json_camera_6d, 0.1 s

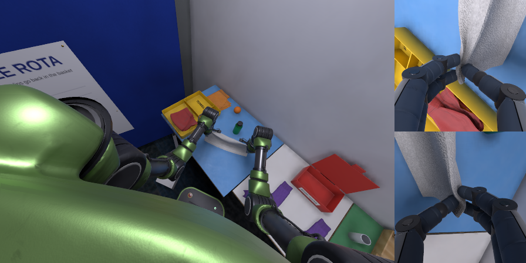R 351 94 892, 19 8 98, 37 -93 0, 0, tips 0 -10 144, 12 5 147, -12 6 147. L 91 -11 952, 19 8 98, -37 93 0, 1, tips 0 10 144, 12 -7 148, -12 -8 147. Base. Camera 933, 0 -50 -87
{"right": {"position": [0.351, 0.094, 0.892], "rotation": [-0.910, -0.359, 0.205, 0.368, -0.930, 0.002], "gripper": 0.000, "thumb": [0.000, -0.010, 0.144], "index": [0.012, 0.005, 0.147], "middle": [-0.012, 0.006, 0.147]}, "left": {"position": [0.091, -0.011, 0.952], "rotation": [0.911, 0.357, -0.206, -0.366, 0.931, -0.002], "gripper": 0.001, "thumb": [0.000, 0.010, 0.144], "index": [0.012, -0.007, 0.148], "middle": [-0.012, -0.008, 0.147]}, "base": [0.000, 0.000, 0.000]}

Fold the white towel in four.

{"right": {"position": [0.355, 0.081, 0.879], "rotation": [-0.910, -0.360, 0.205, 0.358, -0.933, -0.048], "gripper": 0.000, "thumb": [0.000, 0.011, 0.133], "index": [0.012, -0.014, 0.137], "middle": [-0.012, -0.013, 0.137]}, "left": {"position": [0.093, -0.025, 0.940], "rotation": [0.911, 0.357, -0.206, -0.356, 0.933, 0.048], "gripper": 0.000, "thumb": [0.000, -0.012, 0.133], "index": [0.012, 0.014, 0.137], "middle": [-0.012, 0.010, 0.138]}, "base": [0.000, 0.000, 0.000]}
